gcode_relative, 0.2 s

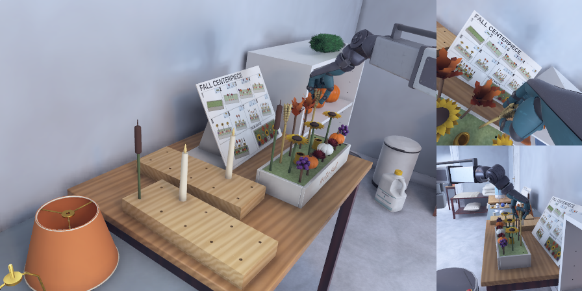R 379 -655 229, 0 0 -100, 86 -50 0, 18, tips 15 30 122, 24 63 123, 7 61 123, -8 30 74, -18 31 66. Base. Camera 509 574 579, 14 -89 -42, -98 -19 9

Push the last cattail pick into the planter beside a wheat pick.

G91 G1 X0.0 Y0.0 Z0.0 A0.0 B0.0 C0.0 S32.0
M100 (thumb) -0.1 -5.7 0.0
M100 (index) 0.0 7.8 1.1
M100 (middle) 0.0 8.9 0.0
M100 (ring) -0.5 1.1 2.7
M100 (little) -0.7 0.9 1.7
